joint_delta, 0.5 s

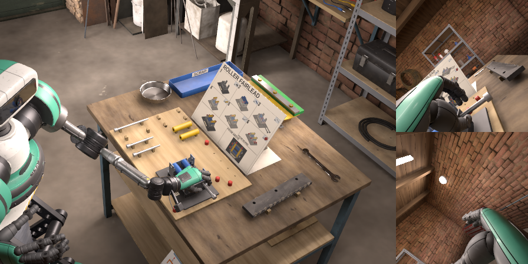R joints 24 35 62 140 80 -83 88, 317 -367 574, 64 76 12, 75 -65 11, 96, tips 15 -12 123, 21 106 124, 4 106 125, -13 107 122, -28 104 102. L joints 35 21 -42 84 -39 -80 78, 627 253 88, 44 45 -78, -61 -49 -62, 24, tips 15 -27 124, 24 -66 126, 7 -67 126, -10 -40 66, -22 -40 59. Torso joints 300. Base. Camera 645 -967 1417, -4 75 -66, 99 12 8

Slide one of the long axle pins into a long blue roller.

R501501500503500499503500 L641299463157436493560501t500500500i500500500m500500500r500500500l500500501 B500500500
